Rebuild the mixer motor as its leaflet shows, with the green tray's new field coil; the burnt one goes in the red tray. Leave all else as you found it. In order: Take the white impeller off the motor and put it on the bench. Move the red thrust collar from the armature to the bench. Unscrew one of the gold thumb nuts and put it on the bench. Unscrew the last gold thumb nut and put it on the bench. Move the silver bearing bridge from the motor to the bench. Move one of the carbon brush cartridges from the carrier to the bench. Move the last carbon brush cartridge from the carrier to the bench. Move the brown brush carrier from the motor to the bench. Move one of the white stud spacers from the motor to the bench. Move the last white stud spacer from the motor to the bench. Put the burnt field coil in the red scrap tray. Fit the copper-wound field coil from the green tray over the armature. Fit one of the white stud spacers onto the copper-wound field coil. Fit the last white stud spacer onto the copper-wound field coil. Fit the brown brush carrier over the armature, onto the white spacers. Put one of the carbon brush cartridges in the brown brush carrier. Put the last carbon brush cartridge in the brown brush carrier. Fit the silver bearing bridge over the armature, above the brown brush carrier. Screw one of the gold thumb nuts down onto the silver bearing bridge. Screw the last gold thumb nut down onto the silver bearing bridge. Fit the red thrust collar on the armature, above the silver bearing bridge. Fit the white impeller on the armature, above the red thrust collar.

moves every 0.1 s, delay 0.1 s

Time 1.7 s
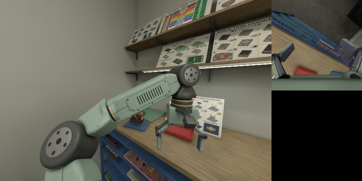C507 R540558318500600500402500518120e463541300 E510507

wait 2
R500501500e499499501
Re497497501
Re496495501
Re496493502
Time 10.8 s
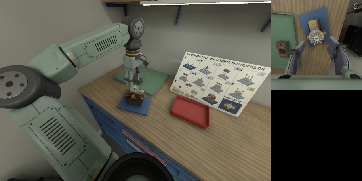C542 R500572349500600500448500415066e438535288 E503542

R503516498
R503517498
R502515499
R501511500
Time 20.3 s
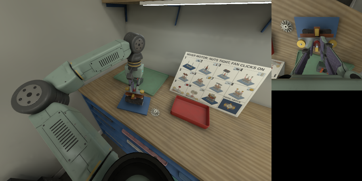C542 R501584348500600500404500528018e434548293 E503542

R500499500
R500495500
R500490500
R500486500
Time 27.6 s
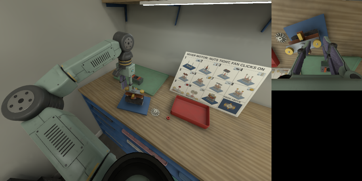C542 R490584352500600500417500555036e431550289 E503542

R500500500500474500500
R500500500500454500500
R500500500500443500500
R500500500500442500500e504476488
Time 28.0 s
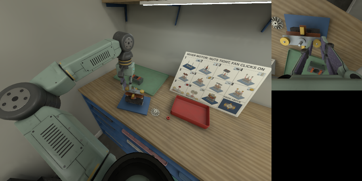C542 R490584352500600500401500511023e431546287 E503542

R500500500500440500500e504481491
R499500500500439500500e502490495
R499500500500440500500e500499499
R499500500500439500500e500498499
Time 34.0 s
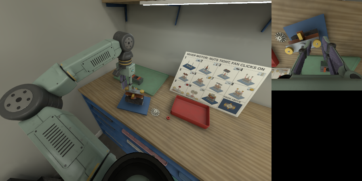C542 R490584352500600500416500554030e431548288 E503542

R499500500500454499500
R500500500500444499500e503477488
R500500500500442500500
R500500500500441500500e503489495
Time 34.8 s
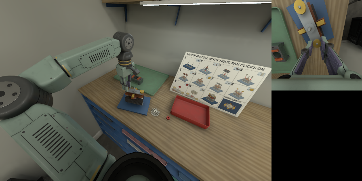C542 R490584352500600501445501416022e432539284 E503542

R500500499500439500500e500501501
R499500499500440500500e500498499
R500500499500441500500e500500500
R500500499500439500500e500501500
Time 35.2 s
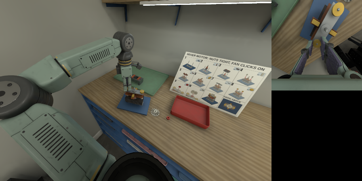C542 R490584352500600500532500405022e432539284 E503542

R500500499500441500500e500499499
R500500499500440500500e499500499
R500500499500440500500e499502500
R500500499500440500500e499502500
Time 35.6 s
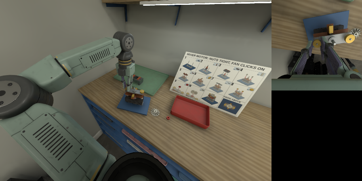C542 R489584352499600500594500465022e433539284 E503542

R500500499500439500500e499502500
R500500499500440500500e500499499
R500500499500439500500e499501500
R500500500500440500500e500499499
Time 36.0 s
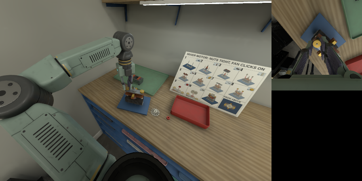C542 R489584352500600499585501552022e433539284 E503542

R500500500501440500500e499500499
R500500500501439500500e499501499
R500500500500440500500e500499499
R500500500500440500500
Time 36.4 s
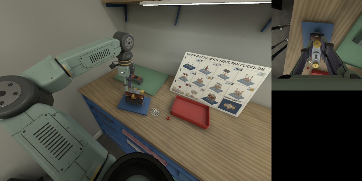C542 R490584352500600499513501599022e432539284 E503542

R500500500501443500500
R500500500501464500500e504487493
R500500500500486500500
hold
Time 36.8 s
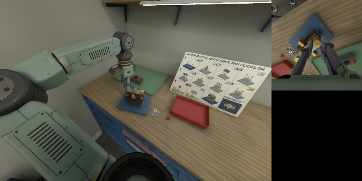C542 R490584352500600500450500587022e434533281 E503542

hold
R500500500500525500514
R500500500500550500509
R500500500500560500500
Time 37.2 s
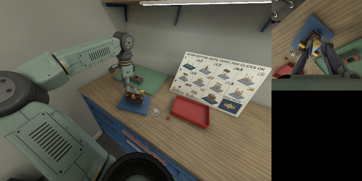C542 R490584352500600500472500596024e434535282 E503542

R500500500500561500500
R500500500500562500500e495526512
R500500500500560500500e497520510
R500501500500560500500e499508504
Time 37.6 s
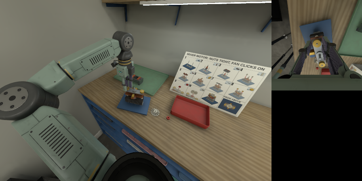C542 R490584352500600500559500581031e431545287 E503542

R500500500500559501500e500501501
R500500500500560501500e500500500
R500500501500561500500e500498499
R500500500500560500500e500500500
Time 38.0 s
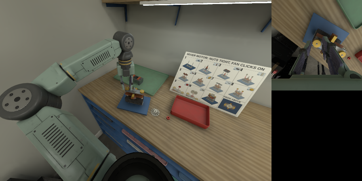C542 R490584352500600500600500505031e431548288 E503542

R500500500500559500500e500499499
R500500500500559500500e500501500
R500500500500559500500e500497498
R500500500500560500500e500501501
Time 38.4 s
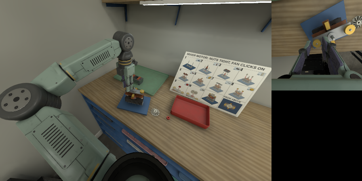C542 R489584352500600500567500426031e431547288 E503542

R500500500500561500500e500499500
R501501500500559500500e500504502
R500500500500560500500e500499499
R500500500500561500500e500500500
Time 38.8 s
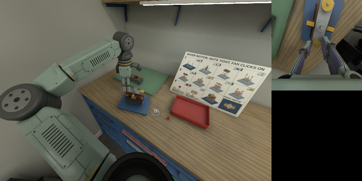C542 R490584352500600500484500401031e431548288 E503542

R500500500500560500500e500497499
R501500500500560500500e500503502
R500500500500561500500e501500501
R500500500500560500500e501497499
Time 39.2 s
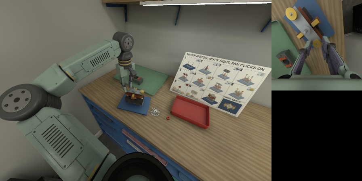C542 R490584352501600500413501451031e431548288 E503542

R500500500500561501500e500498499
R500500500500560500500
R500500500500555500500
R500501500500535500500
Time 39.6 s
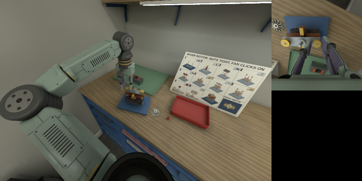C542 R490584352501600500407501537031e431549288 E503542

R500500499500513501500
hold
R500500500
hold
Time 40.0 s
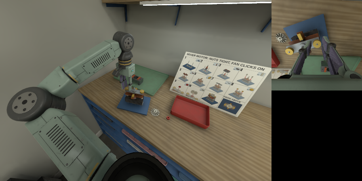C542 R490584352500600500417500556031e430552290 E503542

hold
R500500500500498500482
R500500500500493500500e500495497
R500500500500475499500
R500500500500455499500
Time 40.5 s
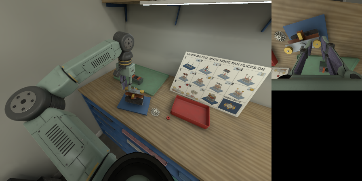C542 R490584352500600500412500548023e431551290 E503542

R500499500500444500500
R500499500500440500500e504475489
R500499500500441500500
R499499500500441500500e503485493
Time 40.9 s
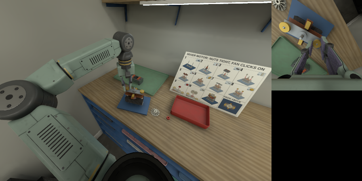C542 R490584352500600500405500468022e431544286 E503542

R499499500500439500500e502491496
R499499500500438500500e500499499
R499499500500441500500e501499500
R499499500500440500500e500501500
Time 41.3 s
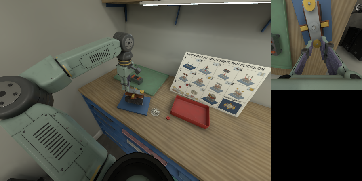C542 R490584352500600500466500406022e432539284 E503542

R499499500500440500500e500500500
R499499499500439500500e500499499
R499499499500439500500e499501500
R500499499500440500500e500498499
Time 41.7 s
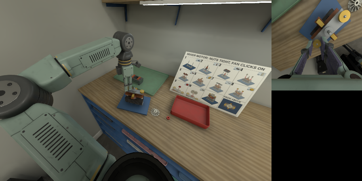C542 R490584352500600500552500415022e433539284 E503542

R500499499500439500500e500500500
R500499499500440500500e499504501
R500499499500441500500e499501500
R500499499500441500500e499502501
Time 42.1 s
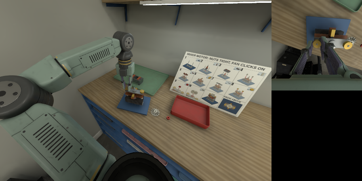C542 R489584352500600500599500488022e432539284 E503542

R500499499500440500500e500499499
R500499499500439500500e500500500
R500499499500439500500e500500500
R501499499500440500500e500499499
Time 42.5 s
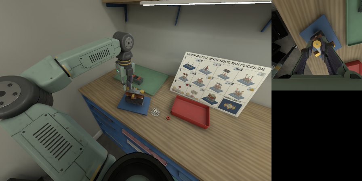C542 R489584352500600500571500570022e432539284 E503542

R501499500500440500500e500501500
R500499500500440500500e501497498
R500499500500439500500
R500499500500443500500e502492496
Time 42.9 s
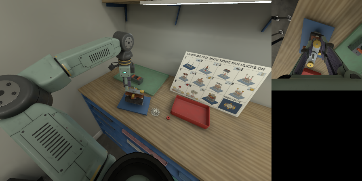C542 R490584352500600500490500600022e433538283 E503542

R500499500500465500500e499503502
R500499500500488500500
hold
hold
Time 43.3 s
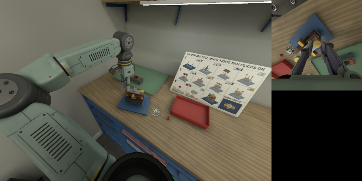C542 R490584352500600500450500586022e433537283 E503542

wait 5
R500499500500525500515
R500499500500550500509
R500499500500559500500
R500500500500559500500e496524512
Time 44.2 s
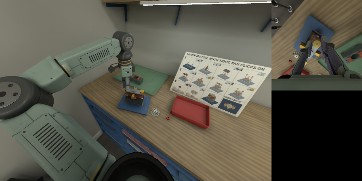C542 R490584352500600500484500599028e432541284 E503542

R500501500500560500500e498517509
R500501500500561501500e500506504
R500500500500561501500e501497500
R500500500500559500500e500501501
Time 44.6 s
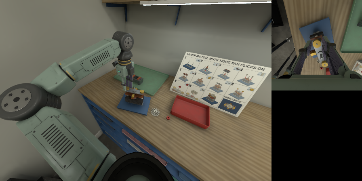C542 R490584352500600500567500574031e431547288 E503542

R500500500500560500500e500499499
R500500500500561500500e499503500
R500499500500560500500e500498499
R500500501500561500500e500502501
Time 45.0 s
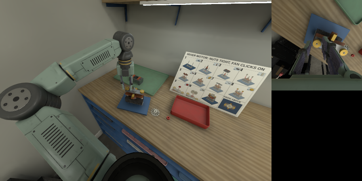C542 R489584352500600500600500495031e431547288 E503542

R500500500500560500500e500498499
R500501500500560500500e500502501
R500500500500561500500e500499500
R500500500500560500500e500500500
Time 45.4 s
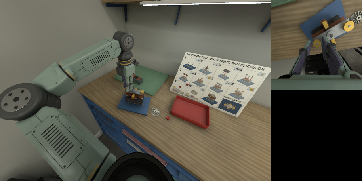C542 R489584352500600500558500419031e431548288 E503542

R500500500500561500500e501498500
R500500500500560500500e500501500
R500500500500560500500e500500500
R500500500500561500500e501497499
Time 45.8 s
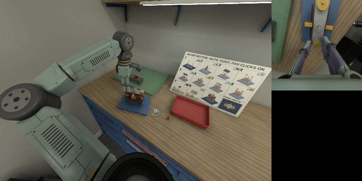C542 R489584352500600500473500404031e431547288 E503542

R500500500500561500500e500500500
R501500500500559500500e501499501
R501500500500560500500e500502502
R500500500500560500500e500500500
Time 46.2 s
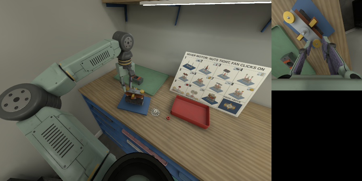C542 R490584352500600500408500462031e431547288 E503542

R500500500500560500500e500502501
R499500500500556500500
R500500500500536500500
hold
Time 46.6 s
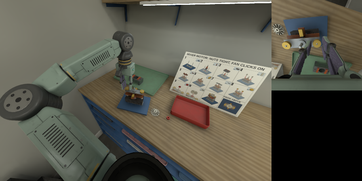C542 R490584352500600500411501545031e431549289 E503542

hold
hold
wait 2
R500501500
hold
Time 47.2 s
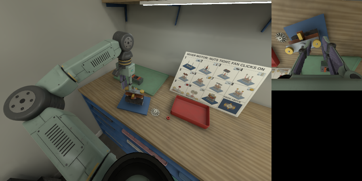C542 R490584352500600500417501555031e431551289 E503542

hold
hold
R500500500500499500482
R500500500500494500500
R500500500500475500500
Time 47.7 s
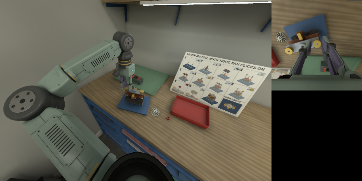C542 R490584352500600500416501554029e431551289 E503542

R500500500500454500500e502481491
R500500500500443500500
R500500500500441500500
R500500500500440500500
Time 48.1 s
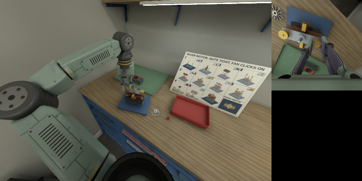C542 R490584352500600500401500489023e431544286 E503542

R500500500500441500500e503489495
R500500500500439500500e501497499
R501500500500439500500e501499501
R501500500500440500500e500501501
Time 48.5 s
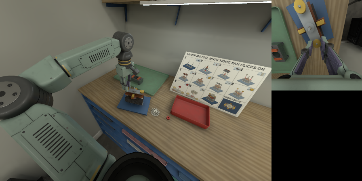C542 R489584352500600500445500416022e432539284 E503542

R500500500500439500500e501498499
R500500500500440500500e500500501
R500500501500440500500e500499500
R500500501500441500500e501499500
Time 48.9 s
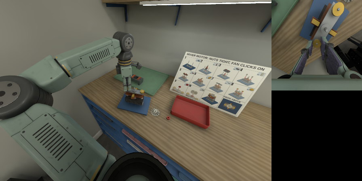C542 R489585352500600500533500406022e432539284 E503542

R500500501500441500500e500501501
R500500501500439500500e500501501
R500500501500439500500e499503501
R500500501501440500500e499502500
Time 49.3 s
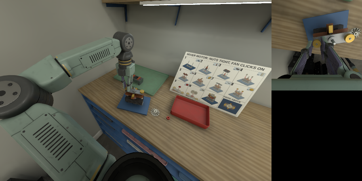C542 R490584352500600500594500465022e433539284 E503542

R500500501501439500500e500499499
R500500501500438500500e500501501
R499500500500439500500e500498499
R499500500500441500500e500500500
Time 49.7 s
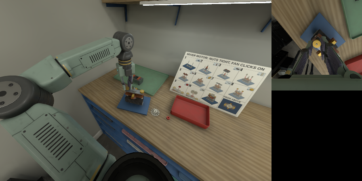C542 R490584352500600500585500553022e432539284 E503542

R499500500500441500500e500499499
R500500500500439500500e500500500
R500500500500440500500e501496498
R500500500500440500500e501497498
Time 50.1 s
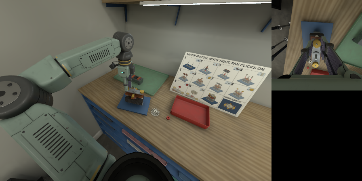C542 R490584352500600500513500599022e432539284 E503542

R500500500500443500500
R500500500500465500500e503491496
R500500500500487500500
hold
